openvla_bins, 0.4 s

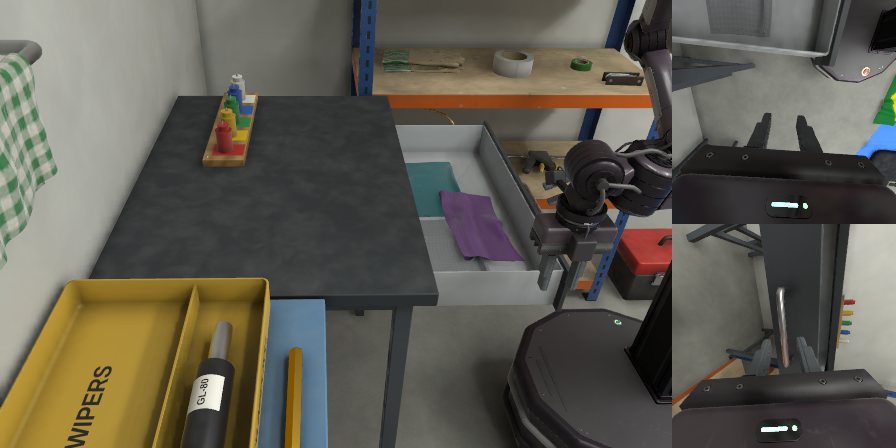R 491 -71 1288, -91 35 22, -41 -73 -54, 36. L 359 93 914, -1 81 58, 100 -1 4, 36. Base. Camera 1422, 1 -81 -58

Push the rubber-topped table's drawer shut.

104 138 133 129 127 129 83 128 128 128 128 128 128 82 128 128 128
